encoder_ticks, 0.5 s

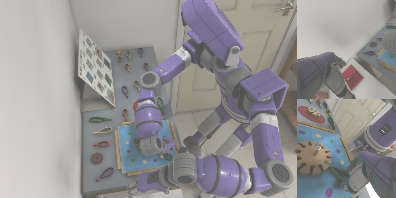R joints 105 -5 -96 63 -73 103 42, 400 80 22, -3 10 -99, -89 -45 -1, 13, tips 15 29 124, 15 68 125, 7 45 63, -10 43 56. L joints 107 62 -63 94 85 -70 0, 578 283 221, 0 1 -100, -87 49 0, 96, tips 15 12 123, 21 -106 124, 4 -106 125, -13 -107 122. Torso joints 393. Base. Camera 742 635 1106, -29 -61 -74, -90 43 -1
3239,1987,959,2766,1222,3219,2530,13,15,29,124,15,68,125,7,45,63,-10,43,56,3271,2758,1332,3115,3019,1251,2044,96,15,12,123,21,-106,124,4,-106,125,-13,-107,122,393,0,0,2048

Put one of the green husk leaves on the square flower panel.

3239,1987,959,2766,1222,3219,2530,17,15,25,124,15,71,125,7,45,63,-10,43,56,3271,2758,1332,3115,3019,1251,2044,96,15,12,123,21,-106,124,4,-106,125,-13,-107,122,393,0,0,2048
